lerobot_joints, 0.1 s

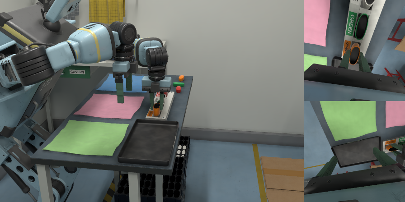R joints 148 48 -97 103 -72 97 -125, 505 -250 188, 0 0 -100, 0 100 0, 110. L joints 123 -2 -86 60 87 -94 -27, 581 -49 57, 0 0 -100, 100 1 0, 26. Torso joints 296. Base. Camera 811 -1400 642, -17 91 -38, 98 18 -2
{"right_j1.pos": 148.2, "right_j2.pos": 48.3, "right_j3.pos": -96.8, "right_j4.pos": 102.6, "right_j5.pos": -72.0, "right_j6.pos": 97.4, "right_j7.pos": -125.4, "right_grip.pos": 100, "left_j1.pos": 123.3, "left_j2.pos": -2.4, "left_j3.pos": -85.6, "left_j4.pos": 60.1, "left_j5.pos": 87.2, "left_j6.pos": -93.8, "left_j7.pos": -27.2, "left_grip.pos": 23, "t1.pos": 296.1, "forward.pos": 0.0, "left.pos": 0.0, "turn_left.pos": 0.0}

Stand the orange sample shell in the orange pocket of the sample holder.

{"right_j1.pos": 148.2, "right_j2.pos": 48.3, "right_j3.pos": -96.8, "right_j4.pos": 102.6, "right_j5.pos": -72.0, "right_j6.pos": 97.4, "right_j7.pos": -125.4, "right_grip.pos": 100, "left_j1.pos": 122.8, "left_j2.pos": -2.3, "left_j3.pos": -85.7, "left_j4.pos": 60.3, "left_j5.pos": 86.9, "left_j6.pos": -93.4, "left_j7.pos": -27.2, "left_grip.pos": 21, "t1.pos": 296.1, "forward.pos": -0.2, "left.pos": -0.1, "turn_left.pos": 0.0}
